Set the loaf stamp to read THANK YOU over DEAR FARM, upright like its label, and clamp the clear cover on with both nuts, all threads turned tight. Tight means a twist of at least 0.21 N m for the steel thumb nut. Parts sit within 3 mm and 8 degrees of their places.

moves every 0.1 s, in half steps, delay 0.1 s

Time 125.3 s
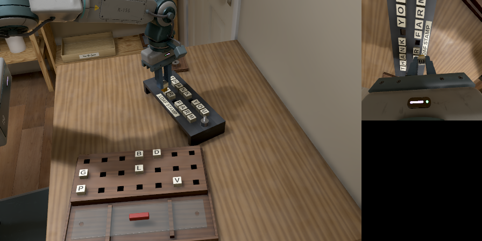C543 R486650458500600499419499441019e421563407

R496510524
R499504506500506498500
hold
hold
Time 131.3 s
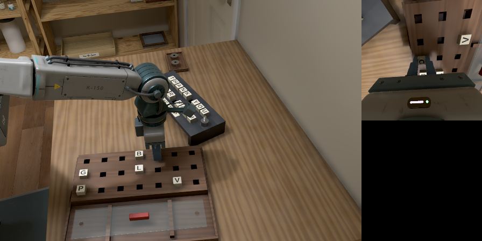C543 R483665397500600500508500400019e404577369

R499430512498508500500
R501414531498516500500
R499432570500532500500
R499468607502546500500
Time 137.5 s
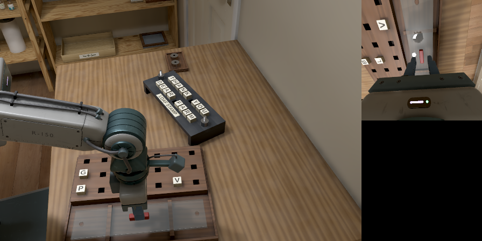C543 R476659351500600500508500400030e390580356

R496534501
R500524502
R500512500
hold
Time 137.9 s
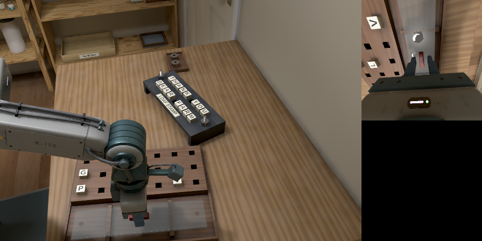C543 R475666351500600500508500400030e390583355

hold
R500500500500500500470
hold
R500500500
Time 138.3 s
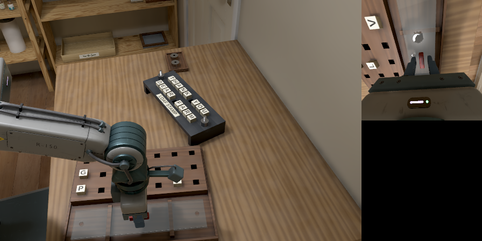C543 R475666351500600500508500400021e390584355

hold
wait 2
R500488500
R500472500
R500444502
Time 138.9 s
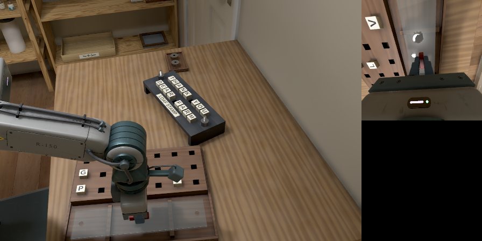C543 R475664351500600500508500400011e390582356

R502426509
R508420535500502500500
R517432566500506500500
R525458601500520500500
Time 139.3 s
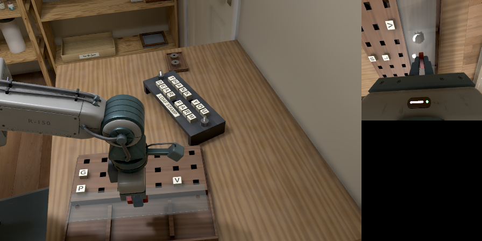C543 R476651355500600500507500400011e389576357

R530482621500532500500
R532498629500542500500
R532500629500544500500
R532500629500546500500
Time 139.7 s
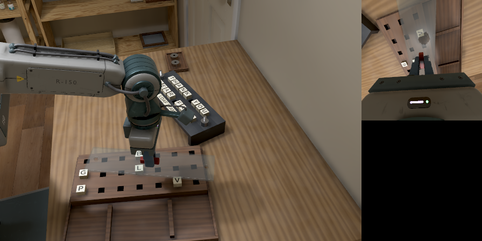C543 R483648383500600500480500402011e398569368

R532498629500548500500
R532498629500548500500
R532500629500546500500
R532500629500546500500
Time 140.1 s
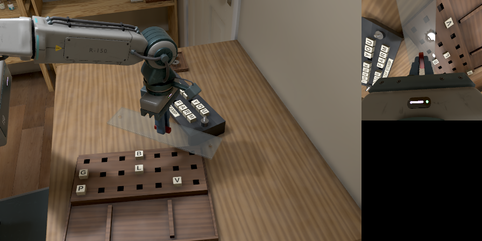C543 R488648406500600499452499412011e406566377

R533498627500546500500
R531498627500546498500
R531498625500546498500
R528500612500540500500
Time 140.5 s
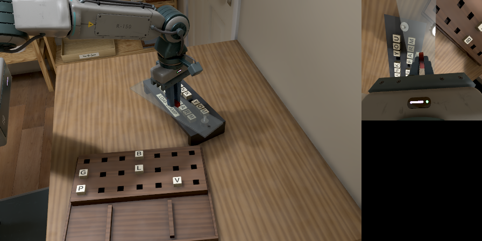C543 R495648432500600499427500432011e417566393

R523500592500534500500
R514506559500522500500
R508510533500512498500
R503510513
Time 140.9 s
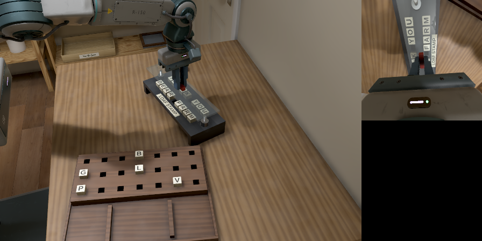C543 R499649449499600499414499449011e424568407

hold
hold
hold
hold
R500502498
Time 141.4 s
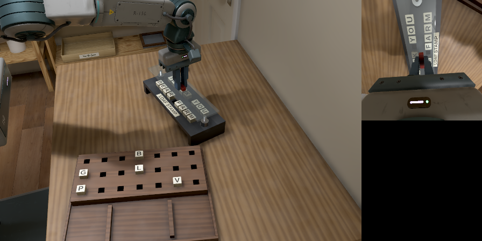C543 R499650450500600500414500449011e424569408

R500508498
R500512498
R500514500
R500514500
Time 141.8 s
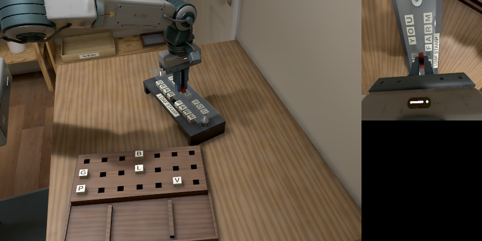C543 R499651449500600500414500449011e425570407

R500516500
R500516500
R500516502
hold
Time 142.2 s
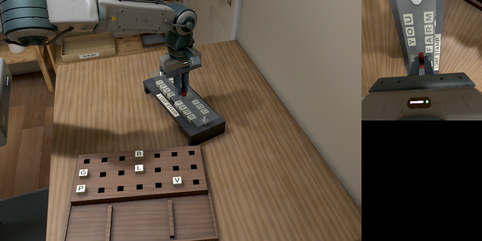C543 R499655449500600500414500449011e425572407

R500502500
hold
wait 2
R500500500500500500519
hold
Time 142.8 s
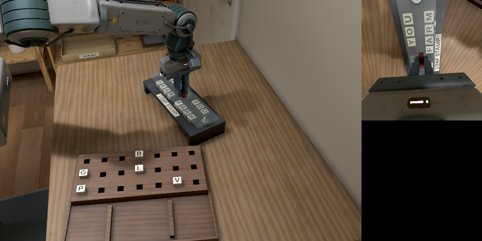C543 R499656449500600499414500449014e426572407

hold
hold
R498490500
R498472501
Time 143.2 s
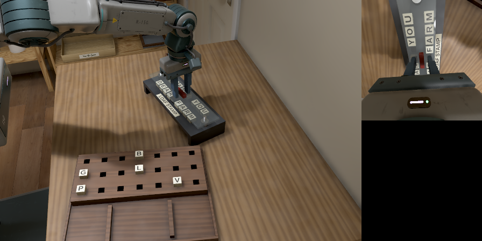C543 R499655449500600499414500449030e426572407

R498464526500486498500
R493472568501460496500
R491486605501432494503
R489494619502410490500
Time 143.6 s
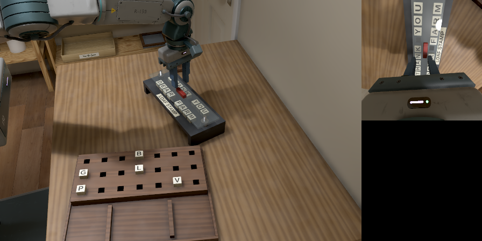C543 R498650458502600500424502435030e425570409

R489498619501396488503
R490500617501390486500
R489500619501390488500
R487502618503392488500
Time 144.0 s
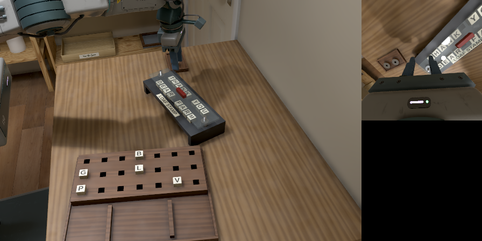C543 R496650482509600505487506401036e428573418

R488506616503392488504
R488518615503390488500
R487532610501390488500
R488548606501392486500
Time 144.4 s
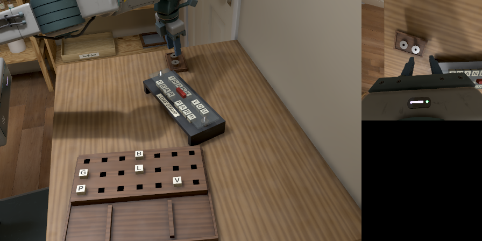C543 R493652506509599513559506420040e432580429

R489550588503406488500e510548558
R491542564502430492500e503528548
R495522536501458494503
R498510516501480496500
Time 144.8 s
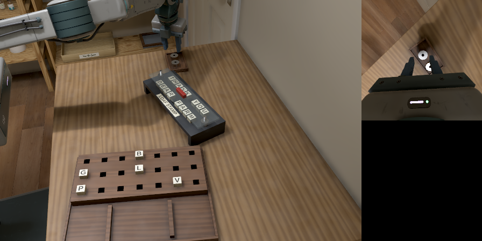C543 R491661522506598519594501466040e434589441

hold
hold
hold
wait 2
R502504499
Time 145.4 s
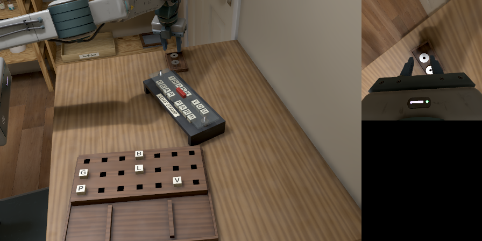C543 R491662523506598520596500471043e434590442

R503512497
R506524493
R508530494
R505528495
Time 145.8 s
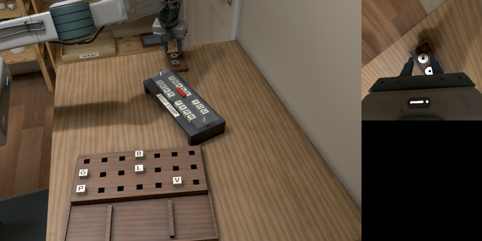C543 R492665522506598520596500471043e435592442

R500520498
R500510500
R500504500
hold
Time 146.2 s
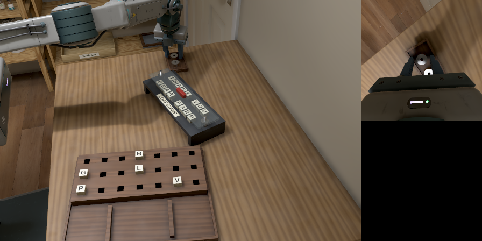C543 R493668522506598520596500471043e435594442

R500500500500500500475
hold
hold
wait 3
R498480500
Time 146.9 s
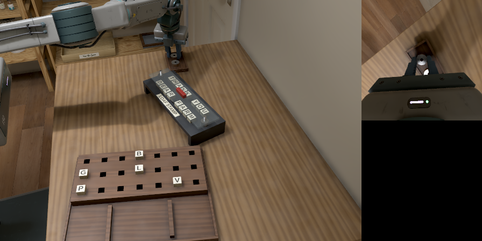C543 R493668522506598520596500471027e435594442

R499456498500498500500
R499420489500486500500
R494400476500468500500
R484408438500452500500
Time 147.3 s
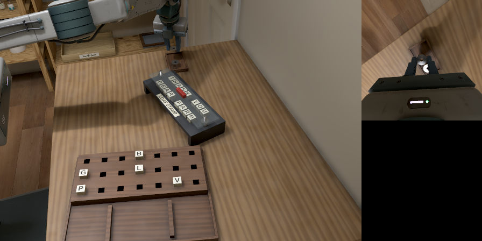C543 R492658521505598520597500477027e434590441

R477436402500444502500
R473468376500440502500
R470488369500438502500e482476390
R468500369500438500500e476478395
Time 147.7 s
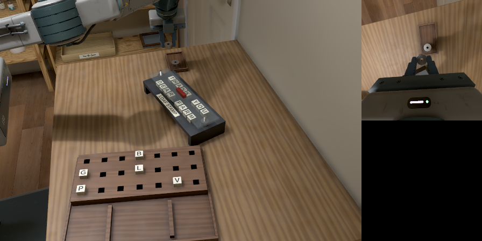C543 R487646498496598520598500522027e432582419

R473502376500444500500e475486407
R481514409500460502500e480494438
R488520448500478502500e489490470
R494518482e496492493
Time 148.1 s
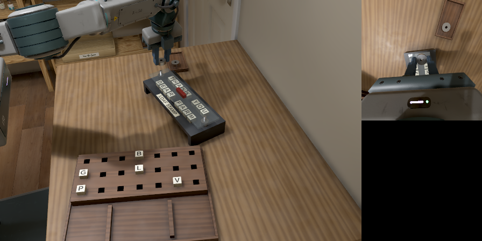C543 R483648479490598518588500548027e428580406

R497508495500498500500e500496500
R500502500
hold
R500498500
hold
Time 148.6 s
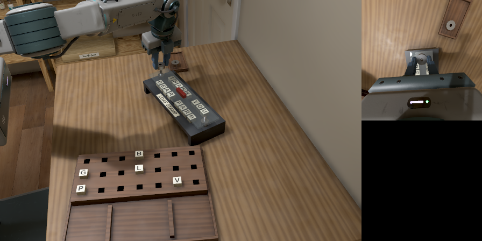C543 R483649478489598518587500550027e427579405

hold
R500504500
R500510500
R500514500
R500514500
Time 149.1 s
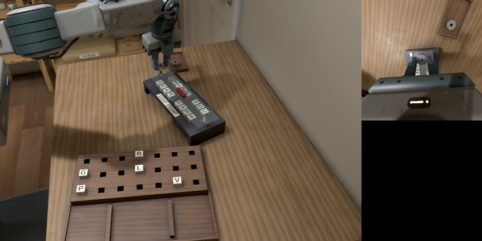C543 R483651478489598518587500550027e428580405

R500512502
R500512500
hold
hold
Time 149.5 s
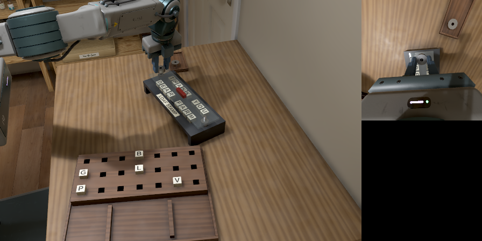C543 R483653478489598518587500550027e428580405

R500502500500500500511
hold
hold
R498500500498496500500
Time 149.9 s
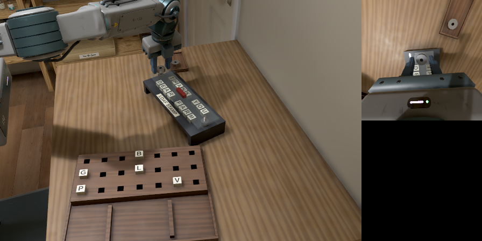C543 R483653478489598518587500550038e428581405

R498500500497480495500
R500502500494462492500
R500504500490448489500
R500502500491442487500
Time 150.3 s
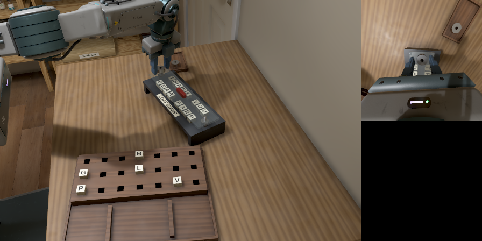C543 R483653478491599512573499568038e429581407

R500502500491442487500
R500502498491442487500
R500502500491444487500
R500502500491450487500
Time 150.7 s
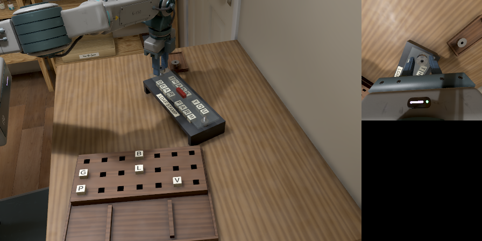C543 R483654478496600503544499590038e429580409

R500500500494468492500
hold
hold
hold
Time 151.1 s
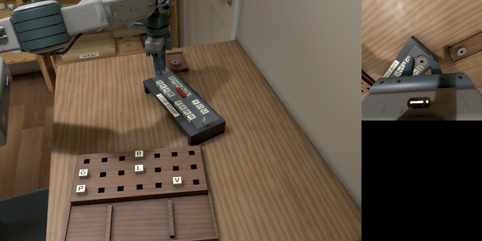C543 R483654478500600499526501597038e429579410

R500500500500500500480
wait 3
R500502500
hold
R500504500
hold
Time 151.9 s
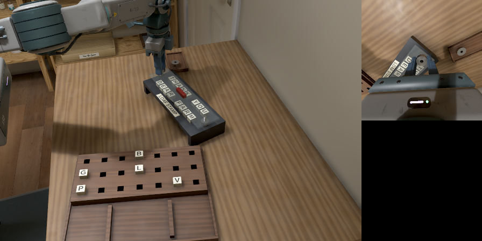C543 R483654478500600499526501597027e429579410

hold
R500504500500546500500
R500504500500592500500
R500504500500618500500
R500504500500620500500
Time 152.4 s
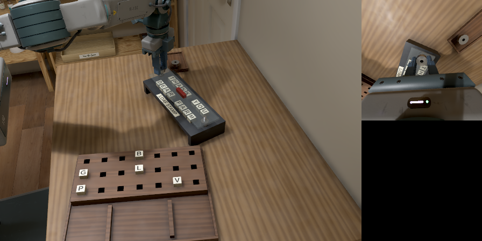C543 R483654478500600500561500579027e429578410

R500504500500620500500
R500504500500620500500
R500506498500620500500
R500506498500620500500
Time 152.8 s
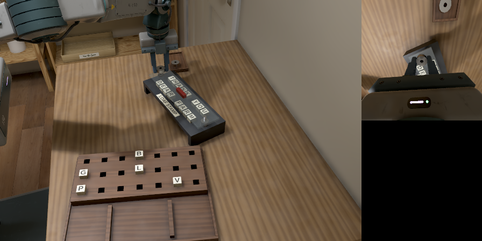C543 R483654478500600500600500498027e427572413

R500506498498620500500
R500506498498620500500
R500506498498620500500e490470522
R500506498498620500500e494480517
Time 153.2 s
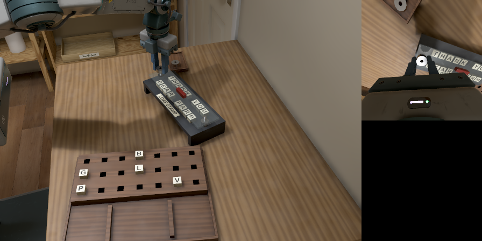C543 R483654478500600500566500425027e426567417

R500506498498620500500e498490510
R500506498500620500500e500502498
R500506498500622500500
R500506498498622500500e502504500
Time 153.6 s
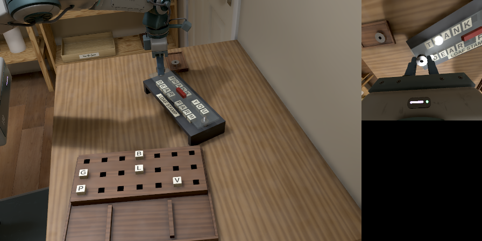C543 R483654478500600500489500401027e425565418

R500506498498620500500e502504499
R500506500500620500500e503508497
R500506498500620500500e500500502
R500506498500620500500e500502500
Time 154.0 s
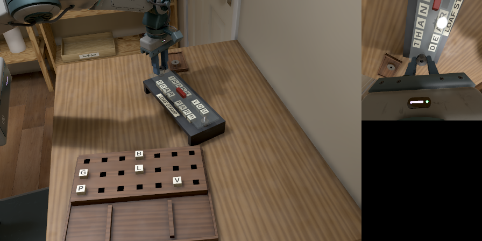C543 R483654478500600500426500433027e425565418

R499506498500620500500
R499506498500620500500
R499506498500620500500
R499506498500614500500
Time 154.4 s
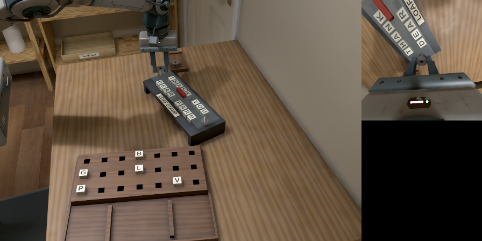C543 R483654478500600500402500519027e424562421

R499506498500576502500
hold
hold
hold
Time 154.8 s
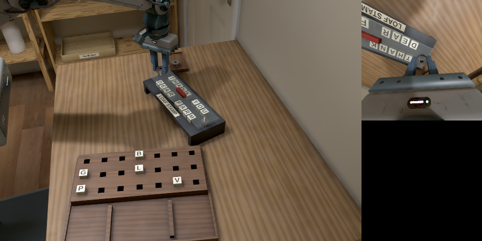C543 R483654478500600500413500550027e423560423

R499506498500502500511
hold
hold
hold
R500498500500476500500
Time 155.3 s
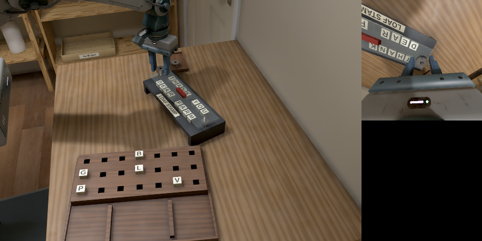C543 R483655478500600500414500550038e423560423

R502500500500434500500
R502500500500402500500
R500500500500390500500
R500498500500388500500
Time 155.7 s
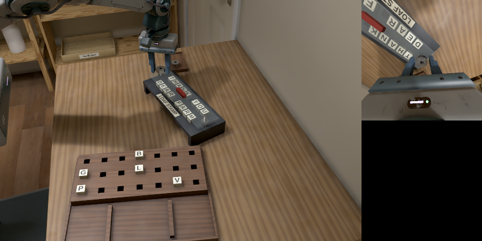C543 R483655478500600500400500505038e425564419

R500500500500388500500
R500500500500388500500
R500500500500388500500
R498500501500388502500
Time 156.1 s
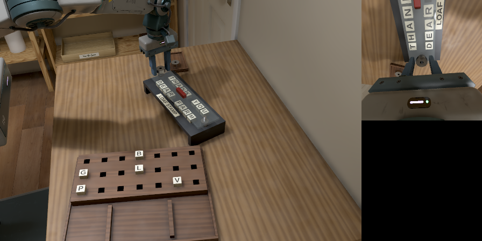C543 R483655478500600500426500433038e426569415

R500500500500388500500
R500500500500388500500
R500498500500388500500
R500500500500388500500
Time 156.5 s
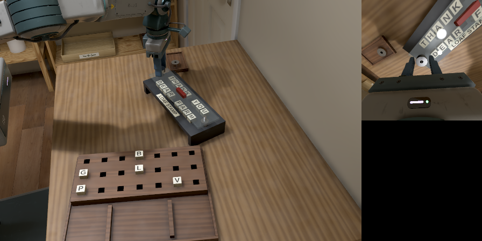C543 R483655478500600500495500400038e428574412

R500500500500388500500
R500500500500388500500
R500498502500388500500
R500500500500388500500
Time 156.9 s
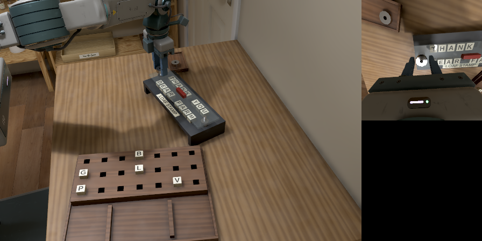C543 R483655478500600500560500420038e429578410

R500500500500388500500e500500500
R500500500500388500500
R500500500500388500500
R500502498500388500500e500496502
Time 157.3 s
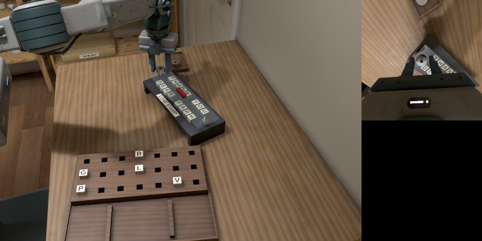C543 R483654478500600500599500485038e429579410

R500500498500388500500
R500496502500386500500
R498500501500386500500e500498502
R500500500500388500500
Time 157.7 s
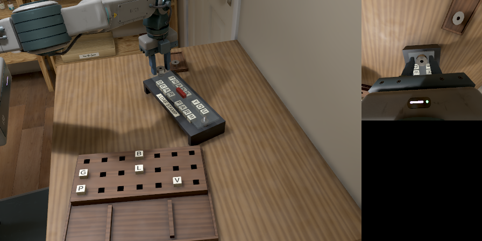C543 R483654478500600500580500560038e429580409

R500498500500388500500
R500500500500388500500e500496502
R500502498500388500500
R500498500500412500500
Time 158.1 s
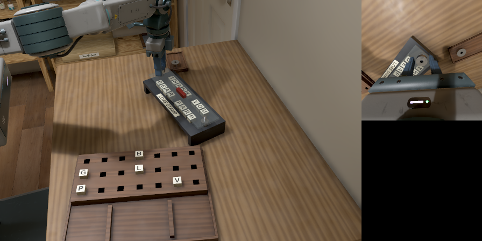C543 R483655478500600500505500600038e429579410

R500500500500454500500
R502500500502486500500
hold
hold
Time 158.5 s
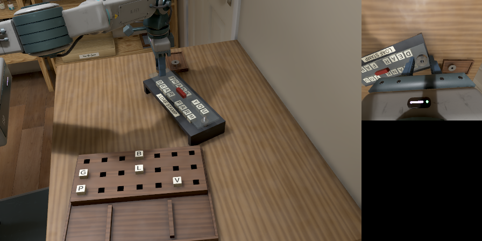C543 R483654478500600500474500597038e429581409

R500500500500500500480
hold
hold
hold
